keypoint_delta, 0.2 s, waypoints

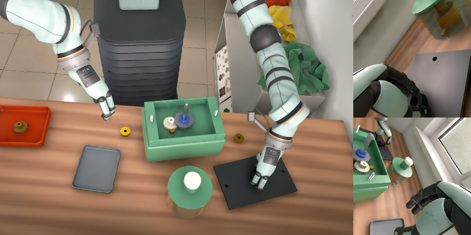R -123 596 405, 1 100 0, 64 -1 -77, 34, tips 13 16 105, 18 63 105, 3 63 105. L 275 763 316, 0 100 0, 27 0 96, 21, tips 13 -22 104, 18 -55 105, 4 -57 105. Base. Camera 791, 7 84 54, 100 -8 0

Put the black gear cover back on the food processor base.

R500500500497499504503499497t500500500i500500500m500500500 L492463505495500486503500515t502480493i499513496m500508497 B500500500
